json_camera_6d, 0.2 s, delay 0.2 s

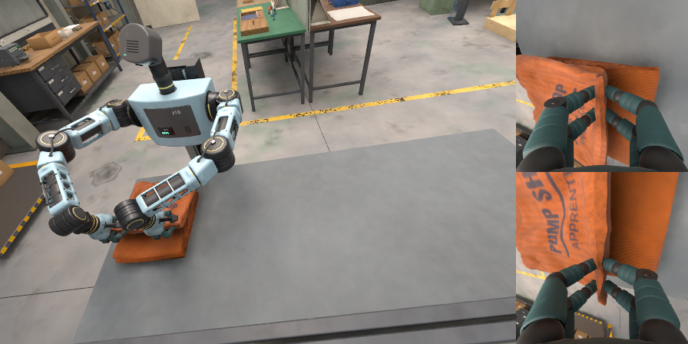R -514 217 893, 12 35 93, 3 93 -36, 1, tips 18 -11 129, 19 7 128, -19 8 129, -19 -11 130. L -331 198 876, 12 35 93, 8 93 -36, 3, tips 19 9 128, 19 -11 129, -19 -10 129, -19 9 128. Base. Camera 1635, -13 -69 -71
{"right": {"position": [-0.514, 0.217, 0.893], "rotation": [0.992, -0.074, -0.103, 0.032, 0.932, -0.361], "gripper": 0.001, "thumb": [0.018, -0.011, 0.129], "index": [0.019, 0.007, 0.128], "middle": [-0.019, 0.008, 0.129], "ring": [-0.019, -0.011, 0.130]}, "left": {"position": [-0.331, 0.198, 0.876], "rotation": [0.990, -0.118, -0.079, 0.082, 0.928, -0.363], "gripper": 0.003, "thumb": [0.019, 0.009, 0.128], "index": [0.019, -0.011, 0.129], "middle": [-0.019, -0.010, 0.129], "ring": [-0.019, 0.009, 0.128]}, "base": [0.000, 0.000, 0.000]}

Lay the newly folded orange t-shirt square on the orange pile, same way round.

{"right": {"position": [-0.514, 0.224, 0.890], "rotation": [0.991, -0.083, -0.100, 0.043, 0.934, -0.354], "gripper": 0.000, "thumb": [0.018, 0.008, 0.120], "index": [0.019, -0.019, 0.111], "middle": [-0.019, -0.020, 0.111], "ring": [-0.019, 0.020, 0.110]}, "left": {"position": [-0.330, 0.203, 0.875], "rotation": [0.990, -0.117, -0.079, 0.081, 0.929, -0.362], "gripper": 0.000, "thumb": [0.018, -0.008, 0.120], "index": [0.019, 0.019, 0.111], "middle": [-0.019, 0.019, 0.111], "ring": [-0.019, -0.018, 0.111]}, "base": [0.000, 0.000, 0.000]}
